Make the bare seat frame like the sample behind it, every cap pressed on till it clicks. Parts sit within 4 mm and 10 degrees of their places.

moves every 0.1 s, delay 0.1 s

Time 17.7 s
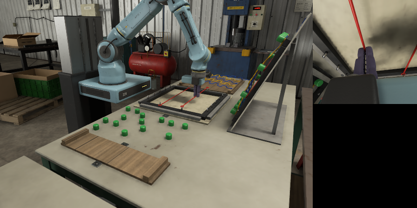C521 R553591500500600500416500554002e514473526

R500509499
R500505499499500500500
R500502499
hold
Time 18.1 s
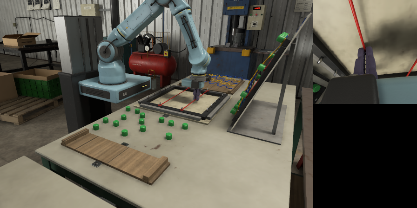C521 R553595500500600500416500554002e516476525

hold
R500500499500500500511
hold
hold
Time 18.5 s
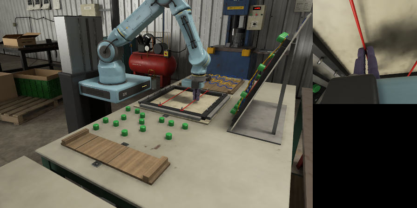C521 R553595500500600500416500554010e516476525

hold
R500497500
R501491499
R502484499
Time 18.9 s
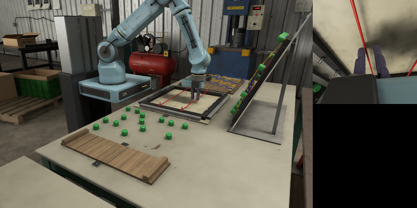C521 R553594500500600500416500554017e515475525

R501479500
R500480500
R500486500
R501492499
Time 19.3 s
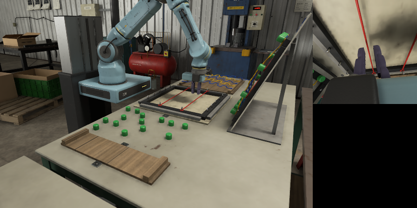C521 R553586500500600500416501554017e512471527

R500497500
hold
hold
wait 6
R503496506500500500540
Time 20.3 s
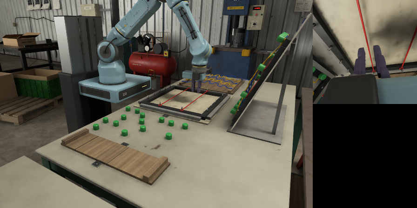C521 R553584500500600500416500554017e511470528

R507492515500500500540
R513493530500500500540
R519497542500500500535
R523500548
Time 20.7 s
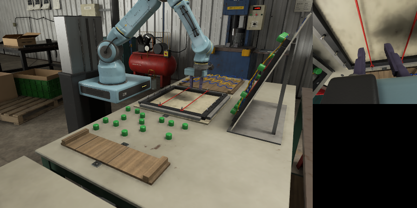C521 R558582509500600500416500554044e511469533

R522500548
R522500548
R521501548
R522501548
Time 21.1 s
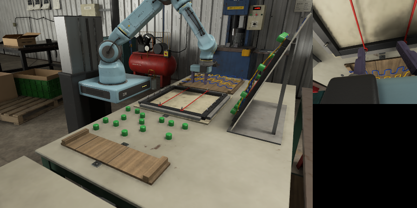C521 R570582533500600499416500554059e516472550

R522500547
R522500547
R521500547
R519500542
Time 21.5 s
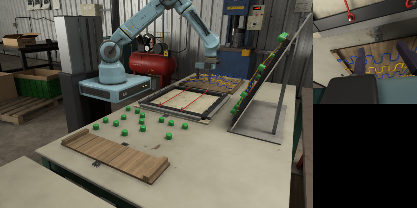C521 R579582551500600499416500554059e519475560

R516500535
R511500524
R508500516
R504500508
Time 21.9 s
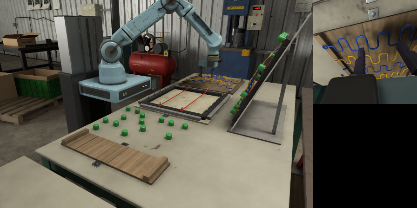C521 R585582564500600499416500554059e521480568

Re501500497
hold
hold
R500507499
